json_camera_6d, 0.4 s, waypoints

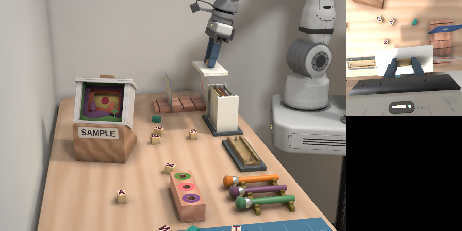R 110 -162 1516, -25 93 28, -17 -33 93, 37. Camera 1364, -1 -94 -34
{"arm": {"position": [0.110, -0.162, 1.516], "rotation": [-0.954, -0.184, -0.237, -0.167, -0.330, 0.929], "gripper": 0.037}}

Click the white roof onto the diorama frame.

{"arm": {"position": [0.148, -0.167, 1.510], "rotation": [-0.956, -0.179, -0.234, -0.166, -0.328, 0.930], "gripper": 0.000}}
